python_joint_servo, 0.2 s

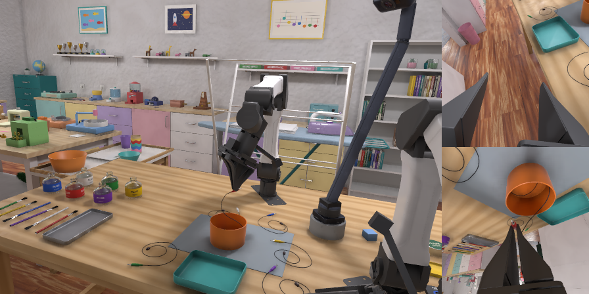R joints 56 1 99 58 109 32, 277 -44 144, 47 10 -88, -33 94 -6, 5. L joints -62 3 131 66 27 37, 287 374 135, 71 -56 -42, -70 -55 -45, 75. Camera 532 699 448, -26 -94 -24, -97 26 4
right.servo_j([0.970, 0.025, 1.729, 1.006, 1.908, 0.556])
right.gripper.move(0.005)
left.servo_j([-1.074, 0.048, 2.292, 1.159, 0.467, 0.650])
left.gripper.move(0.075)

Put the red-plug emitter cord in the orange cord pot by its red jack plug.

right.servo_j([0.934, 0.025, 1.796, 0.995, 1.855, 0.544])
right.gripper.move(0.000)
